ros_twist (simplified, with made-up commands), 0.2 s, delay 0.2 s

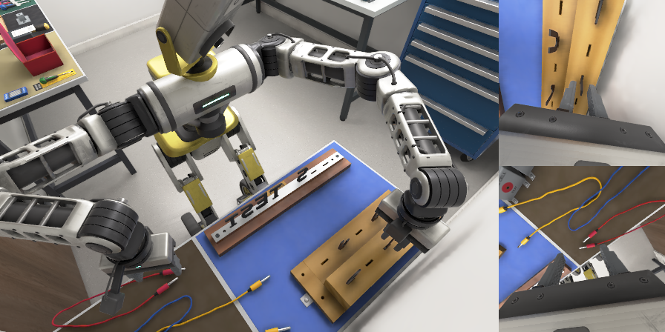R 363 -300 878, 0 0 -100, -44 -90 0, 66. L 581 144 836, 0 0 -100, 100 4 0, 22. Base. Camera 631 -213 1439, -53 29 -79, 56 82 -7

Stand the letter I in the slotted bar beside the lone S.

right_twist: {linear: {x: 0.000, y: 0.000, z: 0.000}, angular: {x: 0.00, y: 0.00, z: 0.00}}
right_gripper: {position: 0.066}
left_twist: {linear: {x: 0.002, y: 0.002, z: -0.005}, angular: {x: 0.00, y: 0.00, z: 0.00}}
left_gripper: {position: 0.022}
cmd_vel: {linear: {x: 0.000, y: 0.000}, angular: {z: 0.00}}
